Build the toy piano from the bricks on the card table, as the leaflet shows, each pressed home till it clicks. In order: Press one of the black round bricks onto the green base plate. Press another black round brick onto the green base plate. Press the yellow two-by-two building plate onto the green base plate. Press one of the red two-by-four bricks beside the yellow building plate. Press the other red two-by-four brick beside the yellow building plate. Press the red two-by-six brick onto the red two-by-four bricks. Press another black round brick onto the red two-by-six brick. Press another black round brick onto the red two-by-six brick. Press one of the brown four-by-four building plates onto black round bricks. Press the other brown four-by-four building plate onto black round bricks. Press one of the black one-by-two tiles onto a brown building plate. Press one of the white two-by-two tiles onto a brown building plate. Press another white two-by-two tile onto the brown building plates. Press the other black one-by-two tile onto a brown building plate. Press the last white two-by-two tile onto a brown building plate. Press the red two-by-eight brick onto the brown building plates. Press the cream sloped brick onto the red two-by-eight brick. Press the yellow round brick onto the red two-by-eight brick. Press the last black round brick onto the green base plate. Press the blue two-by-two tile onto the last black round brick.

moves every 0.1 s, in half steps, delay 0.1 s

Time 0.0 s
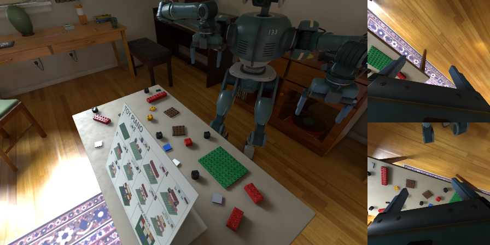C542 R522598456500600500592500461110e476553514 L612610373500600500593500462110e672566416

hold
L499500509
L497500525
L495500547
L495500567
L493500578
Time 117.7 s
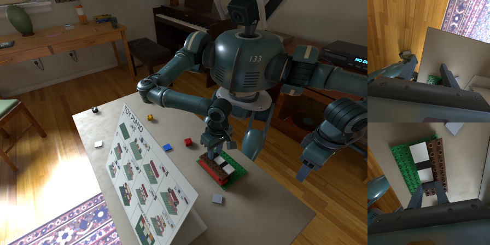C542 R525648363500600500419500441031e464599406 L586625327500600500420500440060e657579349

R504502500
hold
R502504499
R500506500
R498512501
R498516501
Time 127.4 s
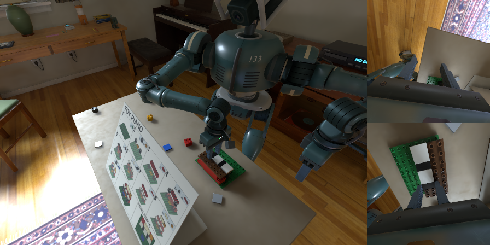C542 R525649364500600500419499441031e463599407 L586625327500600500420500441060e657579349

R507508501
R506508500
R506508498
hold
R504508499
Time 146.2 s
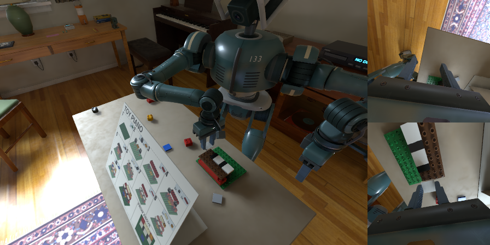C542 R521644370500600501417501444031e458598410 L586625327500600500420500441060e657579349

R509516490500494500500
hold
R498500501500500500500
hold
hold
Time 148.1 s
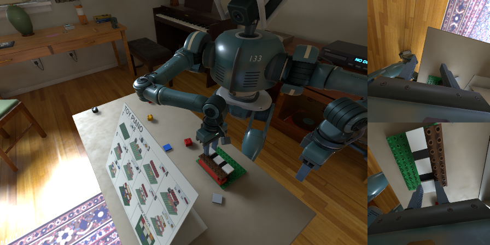C542 R522648368500600500419500441031e459599410 L586625327500600500420500441060e657579349

hold
R502502499
hold
hold
R504502499
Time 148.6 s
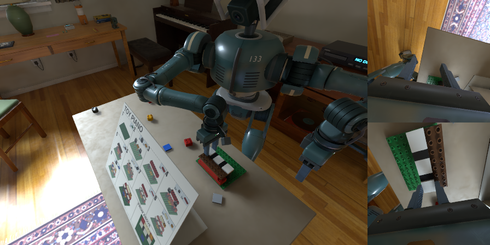C542 R522648368500600501419500441031e460599409 L586625327500600500420500440060e657579349

R504502500
R504502500
hold
R500506500
R498512501
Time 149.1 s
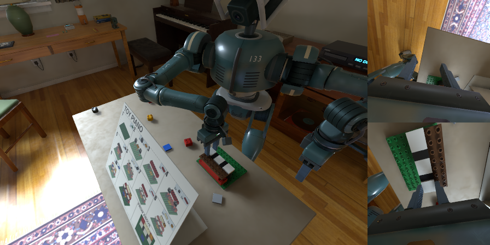C542 R523648368500600500419500441031e460599409 L586625327500600500420500441060e657579349

R498516501
R498518501
R498516501
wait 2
R498508501
R498502501502500499510
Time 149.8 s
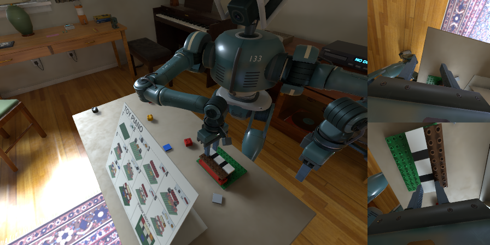C542 R523649368500600500419500441031e460600409 L586625327500600500420500441060e657579349

R498502501502500499506
hold
hold
R498500501
R498494501
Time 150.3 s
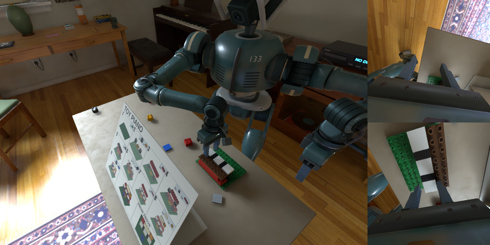C542 R522649368500600500419500441039e460600409 L586625327500600500420500440060e657579349

R498486501
R502486499
R502492499500500500476
hold
R500502500
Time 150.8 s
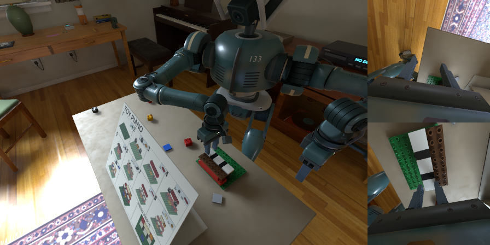C542 R522647368500600501419501441019e460599409 L586625327500600500420500441060e657579349

R500508500
R500514500
R499516498
R499516498
R500516500
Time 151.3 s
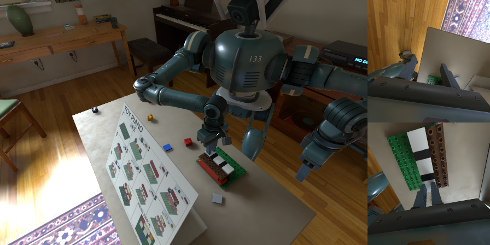C542 R523649368500600500419500441013e460599409 L586625327500600500420500441060e657579349

hold
R500516500500500500500
hold
R500514500
R500508500
R500498500
R500484500
R498468505
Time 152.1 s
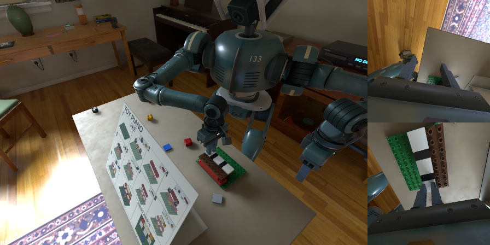C542 R522648368500600500419500441013e460599409 L586625327500600500420500440060e657579349

R494462517
R489470530500500500533
R482492546
R476512559
R478524557
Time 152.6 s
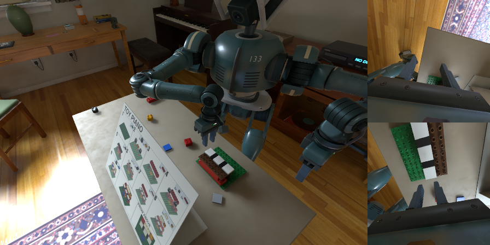C542 R519643377500600500419500441036e454597414 L586625327500600500420500441060e657579349

R484524541
R494516522
hold
hold
hold
B499501500
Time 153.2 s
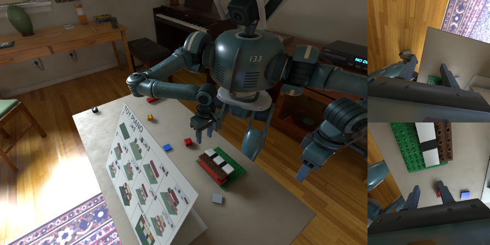C542 R517646383500600500419500441046e451599418 L586625327500600500420500441060e657579349

B498503499
R500500500 B497504498
hold
hold
hold
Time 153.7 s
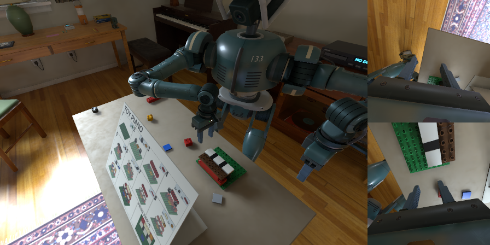C542 R518646383500600500419500441046e452599419 L587625327500600500419500441060e658579349

R482500509500506500500
R461502520500514500500
R432502534500524500500
R414504543500532500500
R399504554500538500500
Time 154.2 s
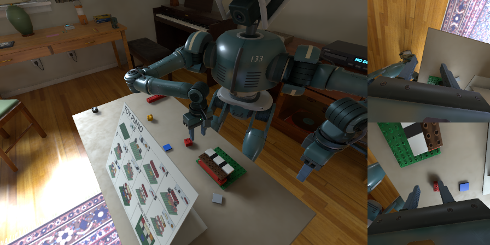C542 R506647390500600500411500454046e443599432 L587625327500600500419500441060e658579349

R391504557500540500500
R388504558501542502500
R388502558501542502500
R390502564501542502500
R397504570500540500500
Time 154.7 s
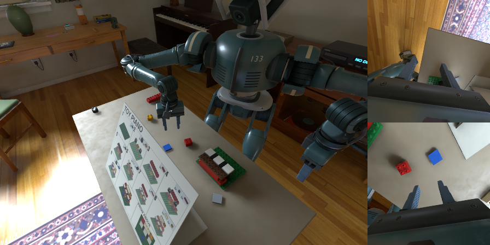C542 R477647405500600500400500490046e434596467 L587625327500600500419500441060e658579349

R406506581500540500500
R416504592500540500500
R432504603500542500500
R444504613501542502500
R460504620503542501500
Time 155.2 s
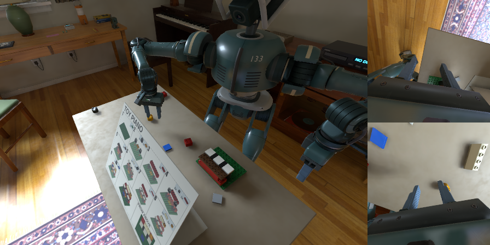C542 R456649430500600499404500528046e442587504 L587625327500600500419500441060e658579349

R474504623502540499500e587454625
R484506625500542500500e604454620
R493506626500542500500e617452604
R495506627500542500500e629452590
R494506625502540499500e627462569
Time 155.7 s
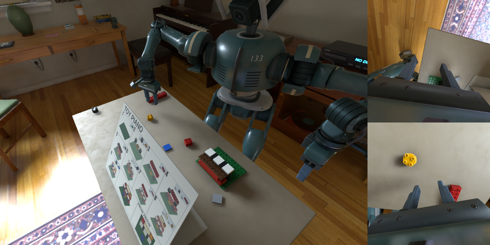C542 R452650462500600500421500561046e470574532 L587625327500600500419500441060e658580349

R494510614502536499500e613470551
R495516595500530500500
R496522564501522502500
R497524536503514501500
R500516515502508499500
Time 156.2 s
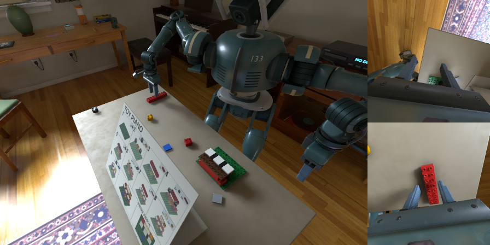C542 R451654483500600500438500578046e490569540 L587625327500600500419500441060e658579349

hold
hold
hold
R501504497
R501510497
R501522497
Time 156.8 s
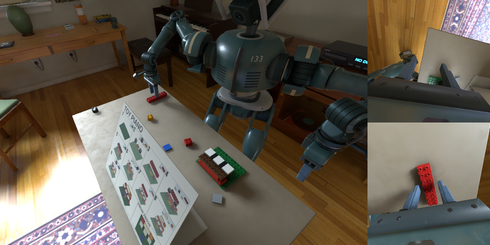C542 R451655484500600500439500579046e489569540 L587625327500600500419500441060e658579349

R500530500500502500472
R500522500
R500510500
R500502500
hold
